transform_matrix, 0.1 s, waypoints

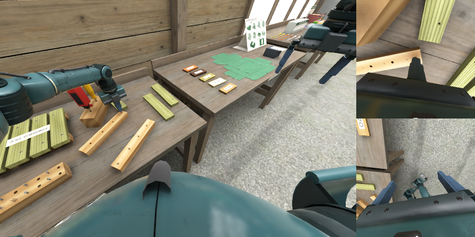R 419 -444 318, 1 1 -100, -64 -77 -1, 110. L 618 246 61, 0 0 -100, 59 -81 0, 0. Base. Camera 106 -10 499, 68 -8 -73, -12 -99 0
right matrix: 0.771 -0.637 0.011 0.419 -0.637 -0.771 0.009 -0.444 0.003 -0.013 -1.000 0.318; gripper: 0.110
left matrix: 0.809 0.587 0.004 0.618 0.587 -0.809 0.001 0.246 0.004 0.001 -1.000 0.061; gripper: 0.000
base: 0.000 0.000 0.000

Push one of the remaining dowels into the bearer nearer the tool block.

right matrix: 0.771 -0.637 0.008 0.421 -0.637 -0.771 0.008 -0.443 0.001 -0.011 -1.000 0.316
left matrix: 0.813 0.583 -0.004 0.618 0.583 -0.813 0.004 0.246 -0.001 -0.005 -1.000 0.029
